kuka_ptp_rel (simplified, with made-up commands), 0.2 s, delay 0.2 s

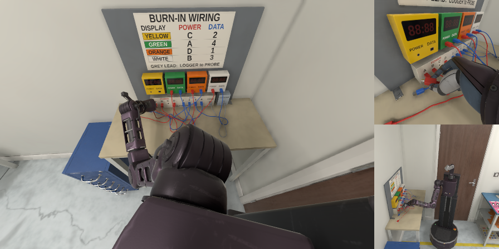R joints 32 -2 54 98 -57 -70 87, 394 -545 109, 45 -46 -77, -72 -69 0, 4, tips 13 28 104, 17 50 105, 6 38 52, -8 36 47, -19 35 43. Torso joints 695. Base. Head -78 52. Camera 66 -76 609, 13 -60 -79, -98 -21 0

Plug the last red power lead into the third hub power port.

PTP_REL {A1 4.71, A2 0.63, A3 3.91, A4 -1.53, A5 -7.70, A6 -0.94, A7 3.74}
GRIP(0.0)
